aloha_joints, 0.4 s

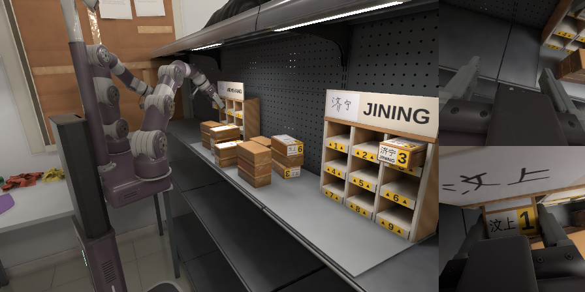R joints -35 43 -5 58 151 -64 -122, 596 68 210, 54 -15 -83, -26 -97 0, 73. L joints 37 -4 -12 142 -102 -38 73, 415 290 229, 81 -14 -56, -17 -99 0, 94. Torso joints 799. Base. Camera -277 -1005 423, 60 74 -31, 77 -64 -6
[0.654, -0.077, -0.208, 2.484, -1.773, -0.666, 1.276, 1.00, -0.609, 0.746, -0.090, 1.012, 2.643, -1.117, -2.130, 0.78, 0.799, 0.000, 0.000, 0.000]

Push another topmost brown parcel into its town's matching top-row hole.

[0.653, -0.077, -0.208, 2.484, -1.773, -0.666, 1.276, 1.00, -0.605, 0.738, -0.087, 1.022, 2.641, -1.108, -2.129, 0.74, 0.799, 0.000, 0.000, 0.000]
